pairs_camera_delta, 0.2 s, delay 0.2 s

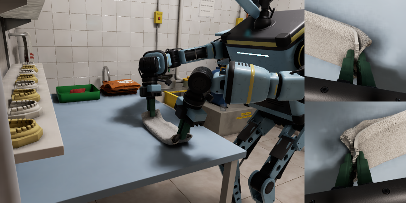R -3 52 980, 5 100 2, 46 -1 -89, 8. L 101 113 791, -22 86 47, 42 51 -75, 7. Base. Camera 1129, 3 -96 -28

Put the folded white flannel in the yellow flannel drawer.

R: position x=+9 y=-34 z=-6 rotation rx=+2.9 ry=-0.4 rz=+1.9 grip=-1 | L: position x=+8 y=-34 z=-6 rotation rx=-3.5 ry=-0.2 rz=-1.2 | base forward=+0 left=+0 turn_left=+0.0
